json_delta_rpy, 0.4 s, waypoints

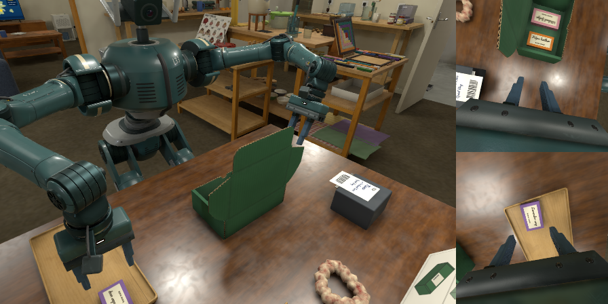R 538 -389 846, -2 0 -100, -9 -100 0, 70. L 533 197 911, 1 -43 -90, -100 3 -2, 34. Base. Camera 910 -438 1314, -61 58 -54, 68 73 2

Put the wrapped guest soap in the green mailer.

{"right": {"position": {"x": 16.1, "y": -6.5, "z": -77.3}, "rotation": {"roll": -0.1, "pitch": -0.1, "yaw": -0.1}}, "left": {"position": {"x": -0.2, "y": -0.3, "z": -0.2}}, "base": {"forward": 0.0, "left": 0.1, "turn_left": 0.0}}
